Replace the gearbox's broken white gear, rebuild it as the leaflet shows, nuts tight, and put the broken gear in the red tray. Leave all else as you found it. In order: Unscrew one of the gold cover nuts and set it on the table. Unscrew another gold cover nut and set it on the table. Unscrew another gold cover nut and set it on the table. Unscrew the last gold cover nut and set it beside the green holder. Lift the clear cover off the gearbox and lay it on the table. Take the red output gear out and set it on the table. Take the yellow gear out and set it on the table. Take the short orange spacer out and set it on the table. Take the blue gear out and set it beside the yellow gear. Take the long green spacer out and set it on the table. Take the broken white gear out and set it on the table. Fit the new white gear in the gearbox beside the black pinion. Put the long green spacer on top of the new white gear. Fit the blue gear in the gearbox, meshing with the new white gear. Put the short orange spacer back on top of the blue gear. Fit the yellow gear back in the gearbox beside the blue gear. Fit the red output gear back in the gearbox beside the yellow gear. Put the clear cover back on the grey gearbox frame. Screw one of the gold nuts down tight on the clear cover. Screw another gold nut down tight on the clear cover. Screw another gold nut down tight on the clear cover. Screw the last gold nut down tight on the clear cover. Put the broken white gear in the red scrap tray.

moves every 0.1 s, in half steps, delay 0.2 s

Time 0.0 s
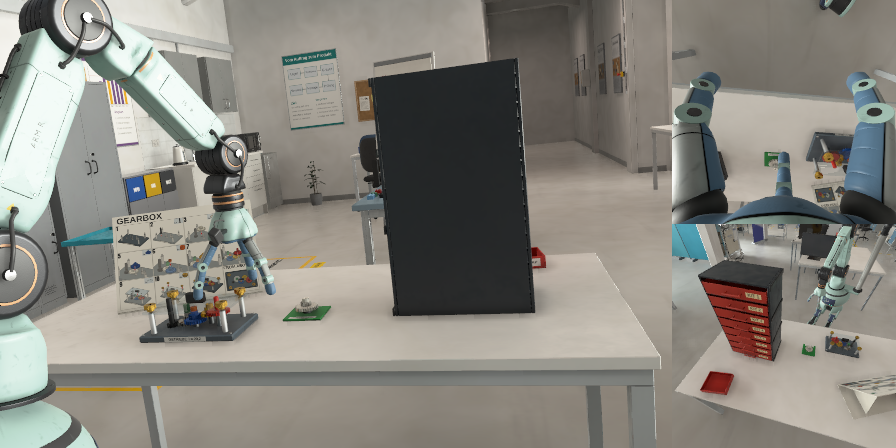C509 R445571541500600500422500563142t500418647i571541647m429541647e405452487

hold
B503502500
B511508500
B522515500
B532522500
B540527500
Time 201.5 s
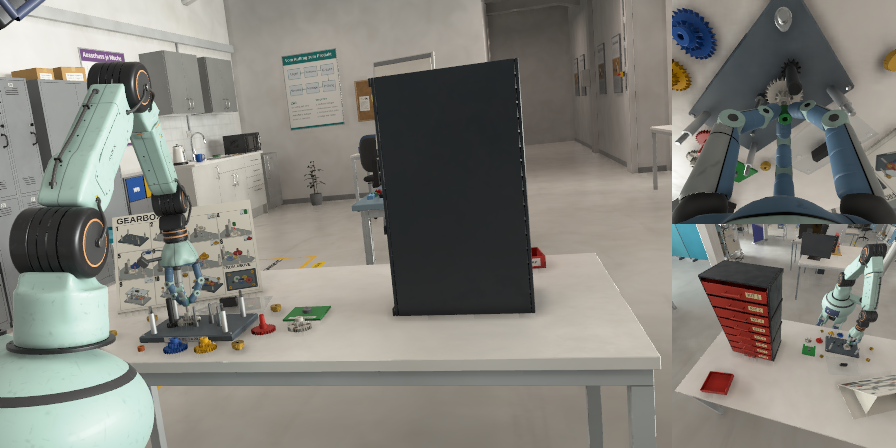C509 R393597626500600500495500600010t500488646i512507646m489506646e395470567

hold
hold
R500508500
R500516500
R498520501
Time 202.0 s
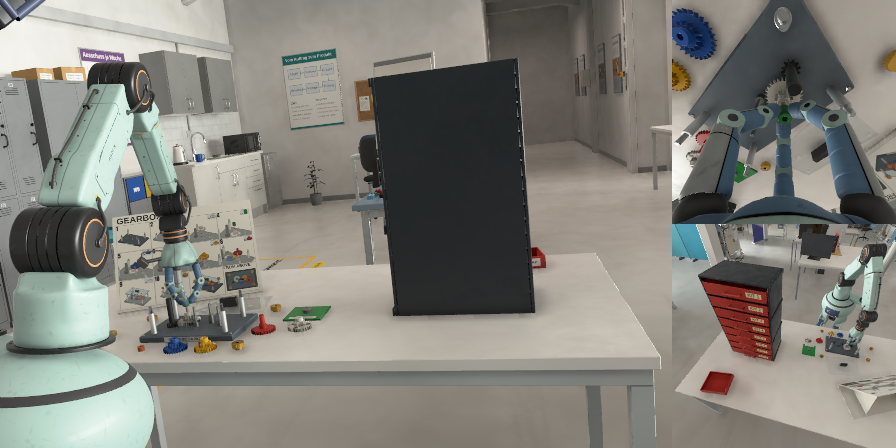C509 R393597626500600500495500600010t500487646i512507646m489506646e395470568

R498516501
R498510501
R498506501t501508496i487493492m515495492
hold
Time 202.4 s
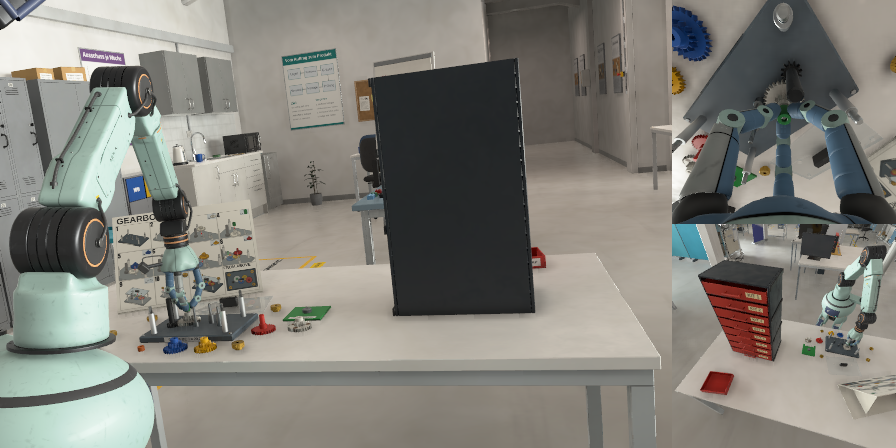C509 R393601625500600500495500600010t500487646i512507646m489506646e395472569

hold
Rt500504498i493496496m508497496
Rt500501500i500500501m501500500
Rt500498500i502501500m498501500
Rt500496500i503502500m497502500
R500502500t500492500i507505500m493505500
Rt500492500m492506500
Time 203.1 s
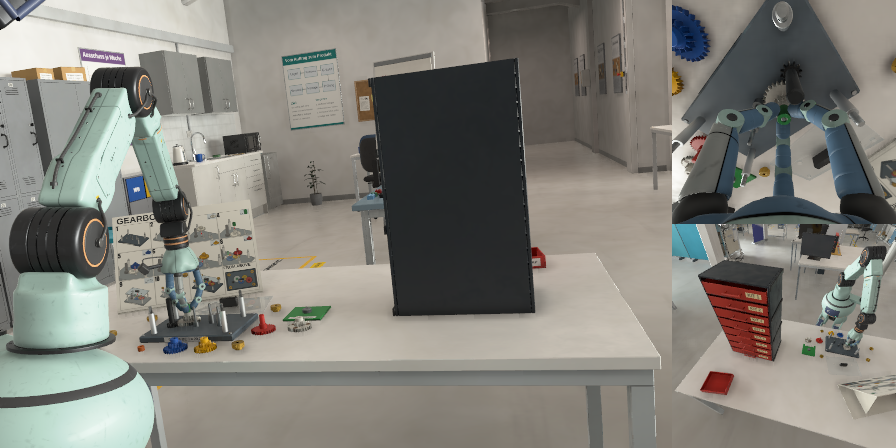C509 R393601626500600500495500600013t500486646i513507646m487506647e395472569

Rt500495500m495504500
hold
R500494500
R500484500
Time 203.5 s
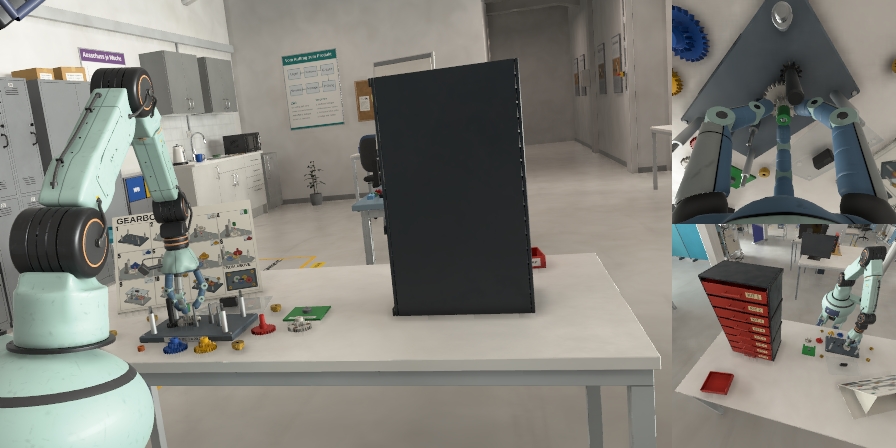C509 R393602626500600500495500600029t500477646i519511646m480511646e395472569

R499466498
R500448496500498500500
R499440487
R500444475500498500500
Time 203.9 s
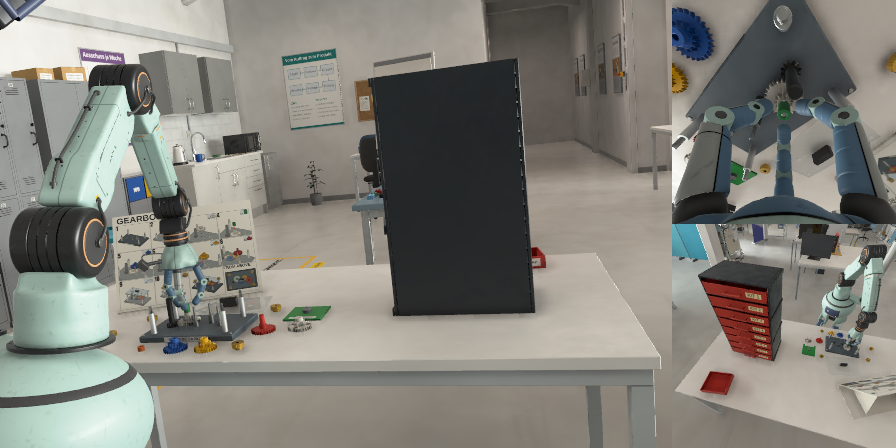C509 R393598626500600500495500600030t500477646i520512646m480512646e395470567

R501458458500498500500
R500480440500498500500
R500496424500496500500
R500504408498496501500
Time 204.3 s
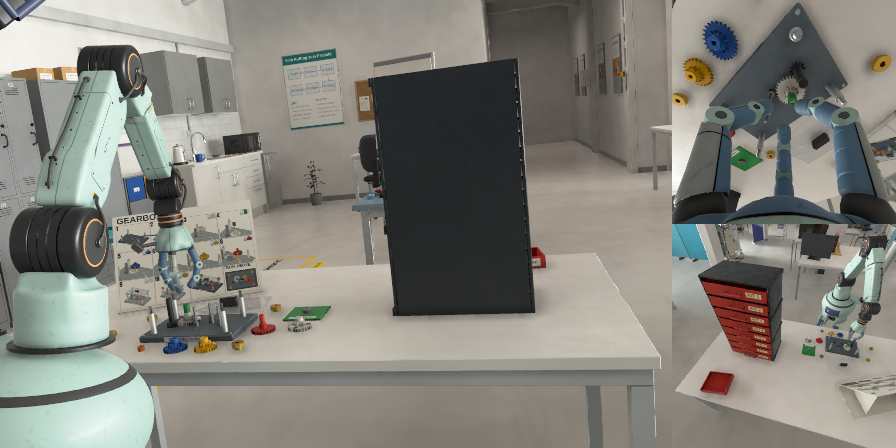C509 R393585618500600501493499600030t500477646i520512646m480512646e394460555

R499514406498496501500
R499532418
R499550438497498499500
R500560459497496499500
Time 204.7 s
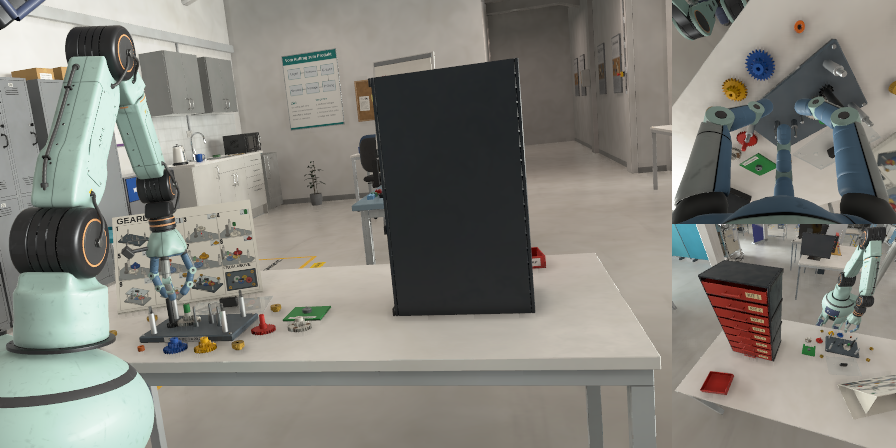C509 R393588598500600501490499599030t500477646i520512646m480512646e395454547

R500560475500496500500
R500548488
R500534496
R500520500
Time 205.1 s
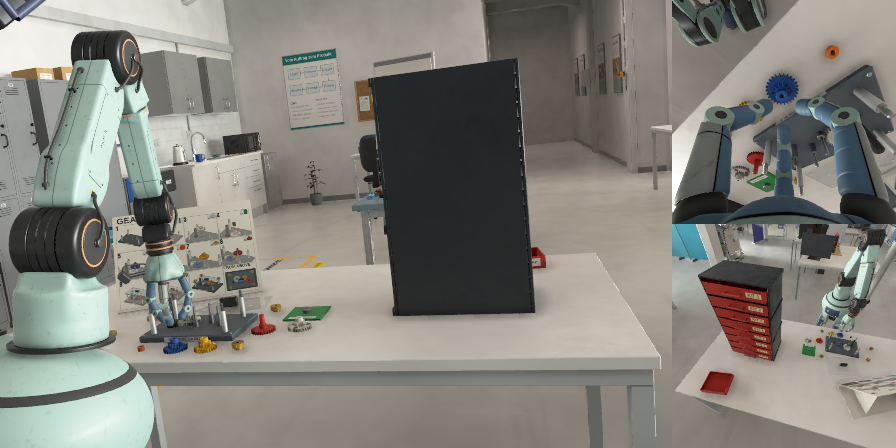C509 R393599591500600500488500599030t500477646i520512646m480512646e396458553

R500510500
hold
hold
hold
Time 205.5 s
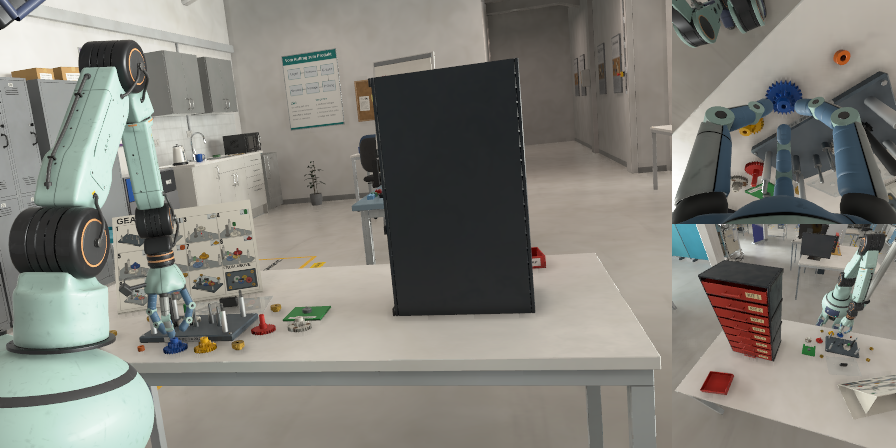C509 R393604590500600500488500599030t500477646i520512646m480512646e397461557

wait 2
R500510500t500498500i502501500m498501500
R500520500
R500522500498500501500
R500520500
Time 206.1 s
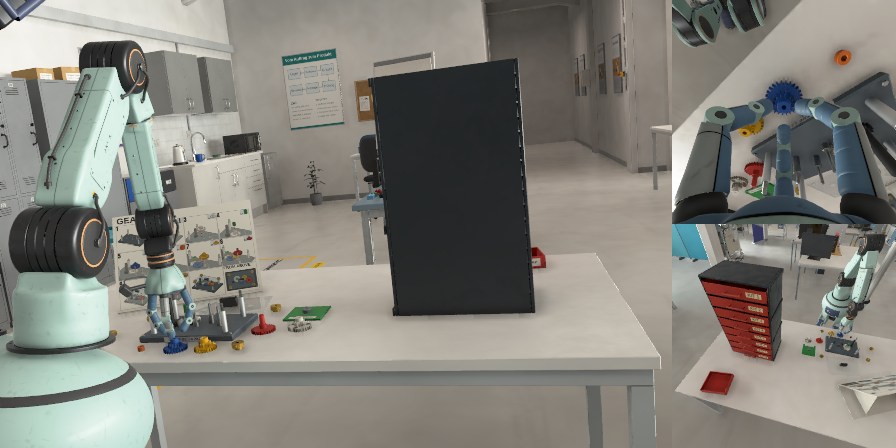C509 R393605590500600500488500599031t500476646i520512646m479512646e397462557

R500514500
hold
R500502500
hold
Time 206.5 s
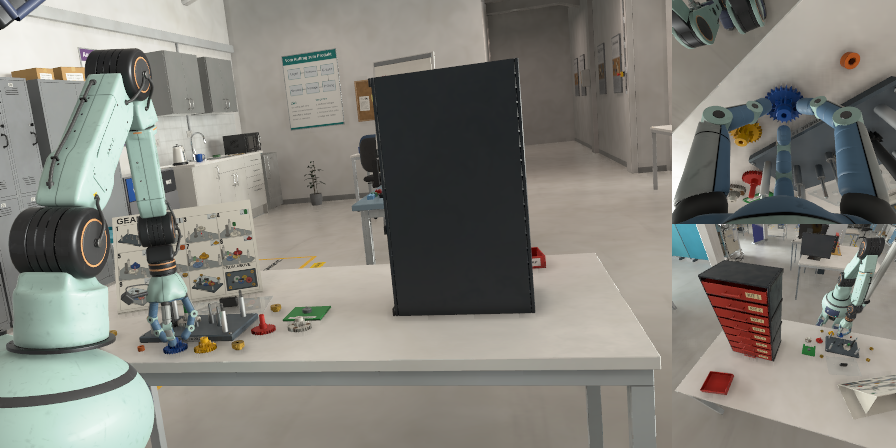C509 R393609590499600500488500599034t500475646i522513646m478513646e397465561

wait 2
Rt500504500i496498500m504498500
hold
Rt500504500i496498500m504498500
Rt500504500i496497500m504498500
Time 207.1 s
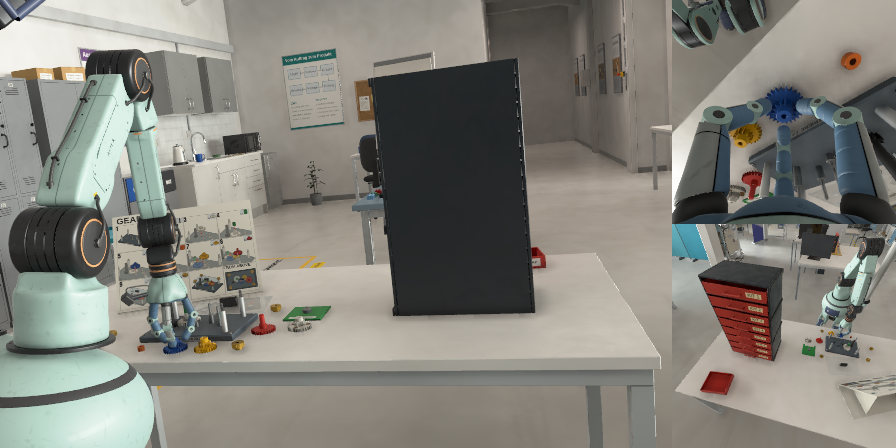C509 R393610590500600500488500599031t500477646i520512646m480512646e397465561

Rt500504500i496497500m504498500
Rt500504500i496497500m504498500
Rt500504500i501500500m499500500
Rt500505500i501501500m499500500
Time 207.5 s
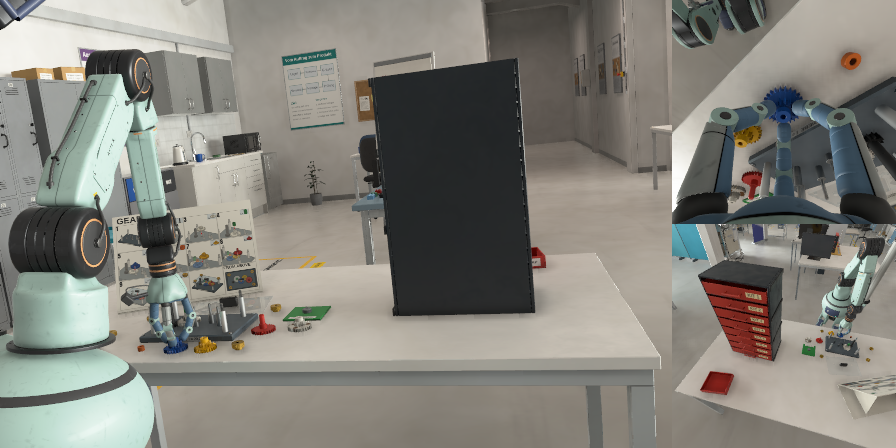C509 R393610590500600500488500599022t500481646i516510647m483510647e397465561

Rt500501500i498499500m501499500
Rt500503498i492495497m507495497
Rt500505497i490494496m509494496
hold
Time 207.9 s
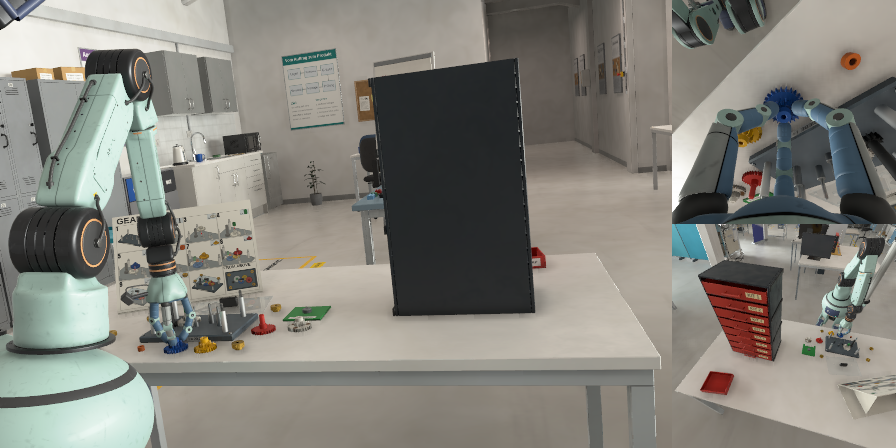C509 R393609590500600500488500599020t500484647i516509647m484510647e397465561

R502500499t500506497i492496496m509495496
R502496499t500507497i491495495m510494495
R500482500499494498500i490494494m511494494
R499462503500486500500i491495495m510495495
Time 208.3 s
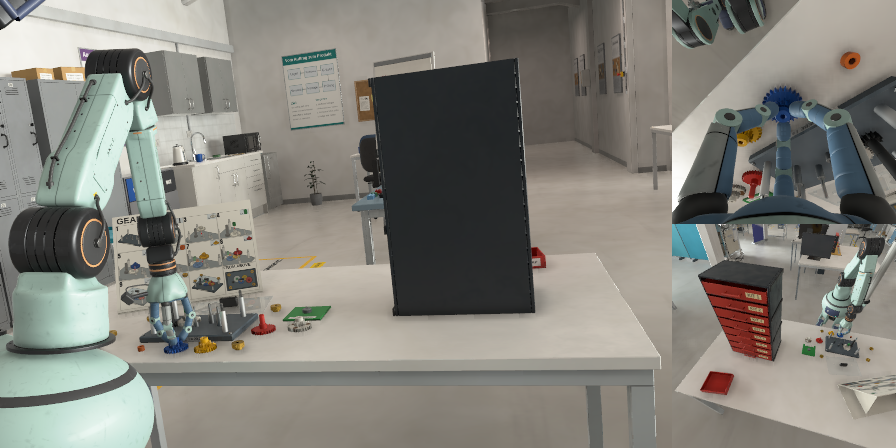C509 R393609590499600500488500599017t500485646i514508646m484509647e397465561

R502444512500478500500
R506430527500472500500
R511436547500468500500
R516454569500464500500t500507497i490494495m512494494
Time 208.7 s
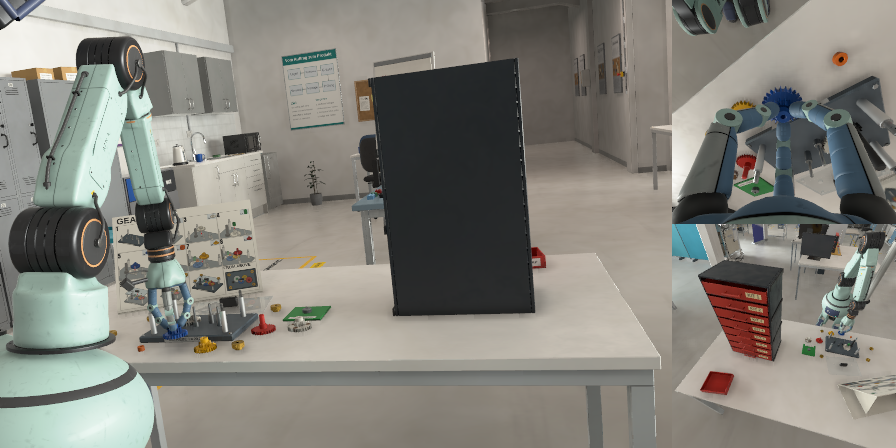C509 R394597593500600500472500596017t500485646i514508646m484508647e396458552

R519474581498466501500t500506497i491495495m510495495
R518492584500468500500i490494495m511494495
R516500572500472500500i491495495
R513500555500478500500i490494495m511494494
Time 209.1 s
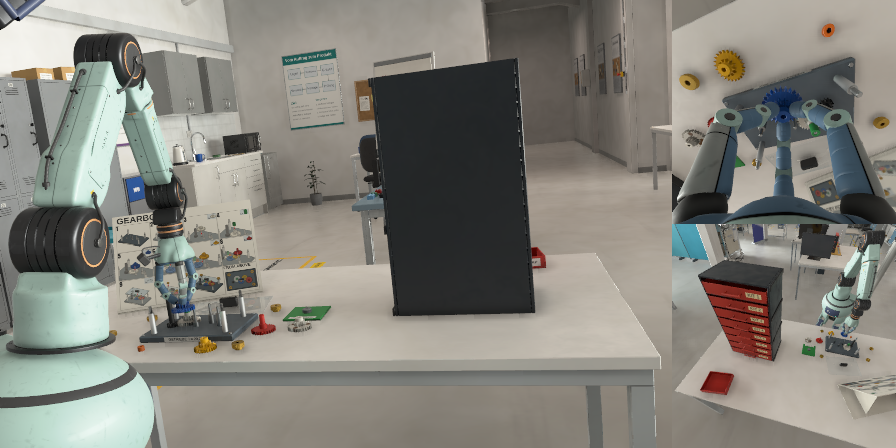C509 R397590607499600499451500587017t500485646i514508646m484509647e396458553

R509500536502486499500i491494495
R504500519502494499500
Rm510495495
Ri491495495
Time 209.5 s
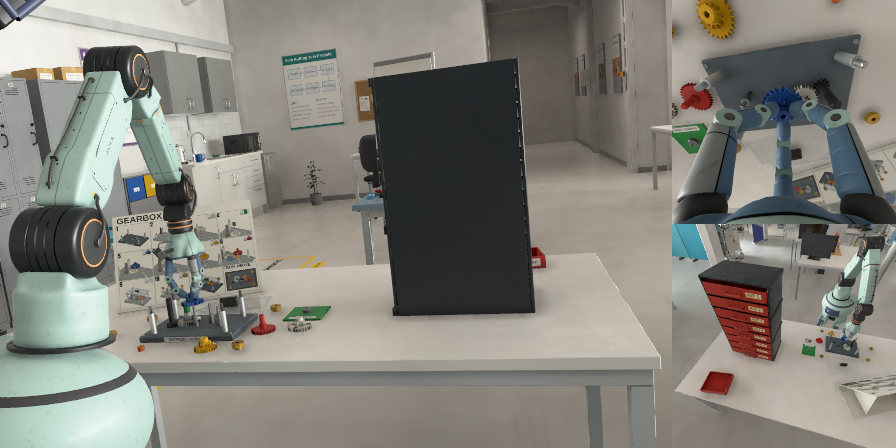C509 R399591618500600499439500579017t500485646i514508646m484508647e397464560

R500500500
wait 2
R500506500
R500512500
R499512498
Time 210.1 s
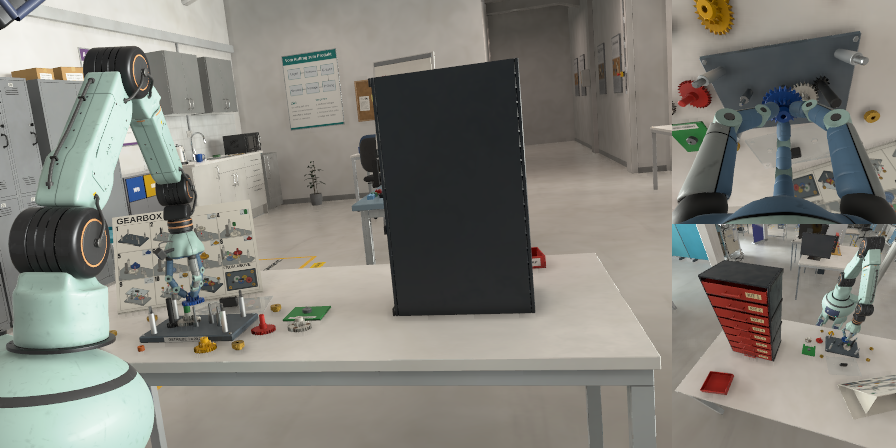C509 R399591618500600500439500579017t500485646i514508646m485509647e397464560

R499510498
R500510500
R500510500
hold
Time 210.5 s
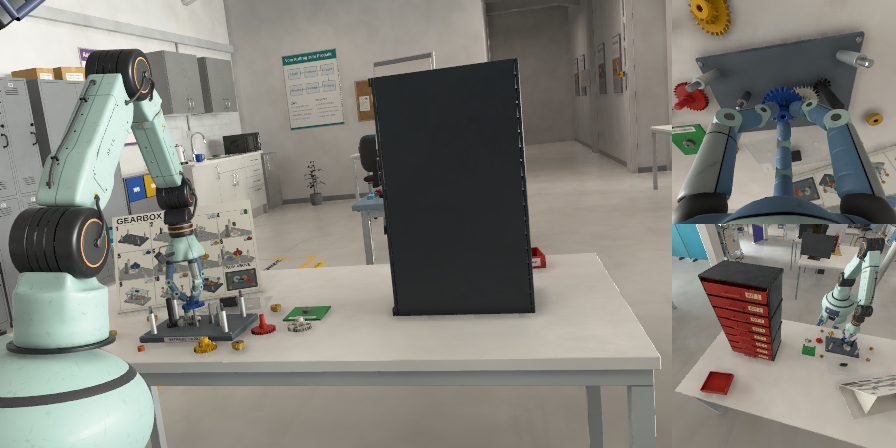C509 R399593618500600500439500579017t500485646i514508646m485509647e397465561

R502502499
hold
Ri490494495m511494494
Rt500508496i488493493m513493493
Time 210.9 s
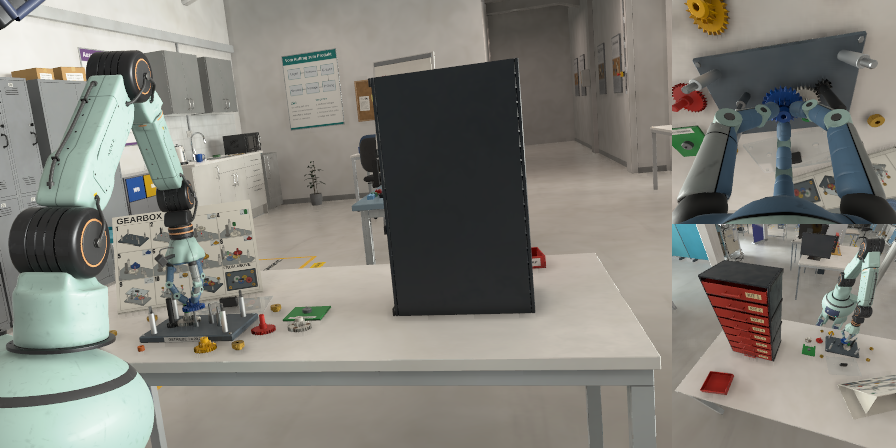C509 R399594618500600500439500579017t500485646i514508646m485509647e397465562

R500510500t500509496i487492493m514492492
R500520500
R502526499t500507497i489493494m512493494
R502524499502498499500t500506498i491494495m510494495
R500516500502492499500t500506497i490494495m511494494
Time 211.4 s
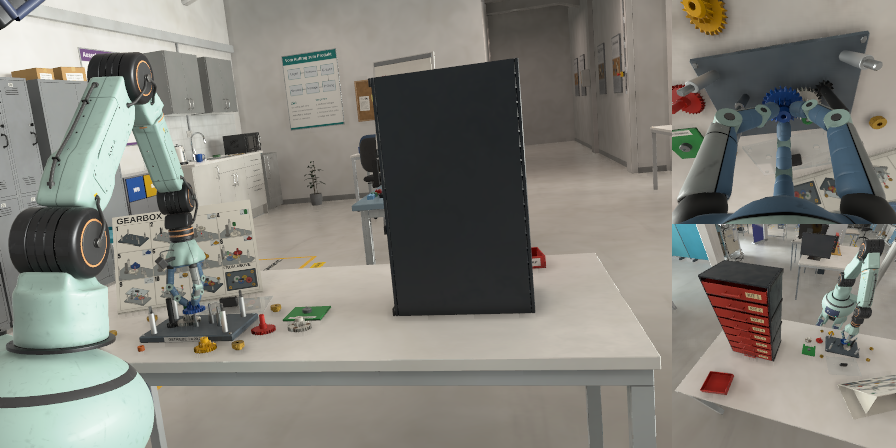C509 R399596618500600500439500579017t500485646i514508646m485509647e398467563

R500508500500484500500t500508497i488493494m512493494
R501504502500482500500t500507497i490494495m511494495
R500504500500482500500t500506497i491494495m510495495
R500506500499482498500t500507496i490494494m512494494
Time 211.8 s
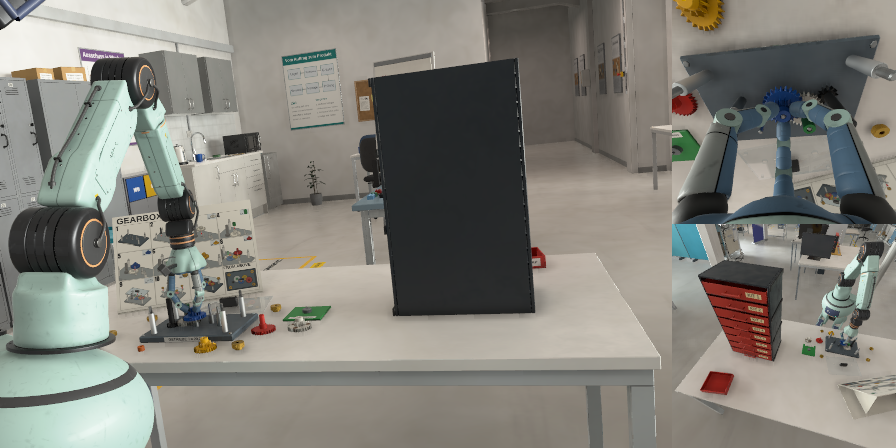C509 R399600618500600500432500574017t500485646i514508646m484508647e398468565

R500504500499482498500t500506497i491494495m510495495
R500502500500482500500
R501504502500482500500
R501504502500482500500
